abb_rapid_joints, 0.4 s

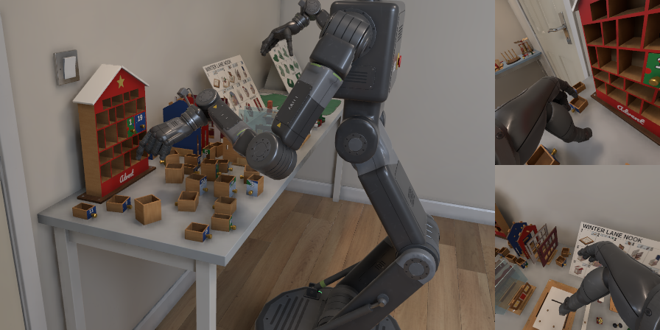R joints 3 61 34 99 90 -89 11, 381 -460 338, 0 50 -87, 100 0 0, 96, tips 15 -12 123, 21 106 124, 4 106 125, -13 107 122, -28 104 102. L joints 21 26 -35 103 -22 -94 102, 512 282 124, 46 7 -89, -35 -90 -25, 45, tips 15 -6 124, 15 -88 126, 7 -43 74, -10 -41 66, -21 -40 59. Torso joints 375. Base. Camera -179 1388 587, 32 -88 -35, -94 -35 3
T_ROB_R: MoveAbsJ [2.9,60.8,33.6,99.4,89.8,-89.2,10.9], vmax, fine, tool0;
T_ROB_R: g_MoveTo 96.0;
T_ROB_R: Set_thumb [14.9,-12.0,123.1];
T_ROB_R: Set_index [21.1,105.7,124.2];
T_ROB_R: Set_middle [3.9,106.3,125.3];
T_ROB_R: Set_ring [-12.5,106.7,121.6];
T_ROB_R: Set_little [-28.2,104.4,102.2];
T_ROB_L: MoveAbsJ [21.4,26.0,-34.7,103.2,-21.7,-93.5,102.2], vmax, fine, tool0;
T_ROB_L: g_MoveTo 45.0;
T_ROB_L: Set_thumb [15.1,-5.8,124.4];
T_ROB_L: Set_index [15.4,-88.3,125.6];
T_ROB_L: Set_middle [6.6,-43.3,73.9];
T_ROB_L: Set_ring [-10.0,-40.6,65.7];
T_ROB_L: Set_little [-21.3,-39.6,59.0];
Set_torso [375.4];
Set_base [0.0,0.0,0.0];

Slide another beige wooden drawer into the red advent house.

T_ROB_R: MoveAbsJ [2.9,60.7,33.6,99.3,89.8,-89.2,10.8], vmax, fine, tool0;
T_ROB_L: MoveAbsJ [31.4,30.0,-36.8,91.2,-10.2,-109.7,75.2], vmax, fine, tool0;
T_ROB_L: g_MoveTo 44.8;
T_ROB_L: Set_thumb [14.8,-5.4,124.4];
T_ROB_L: Set_index [15.2,-88.9,125.5];
T_ROB_L: Set_middle [6.6,-43.6,73.2];
T_ROB_L: Set_ring [-10.0,-40.3,65.0];
T_ROB_L: Set_little [-21.3,-39.5,58.6];
Set_base [-0.2,0.1,0.0];
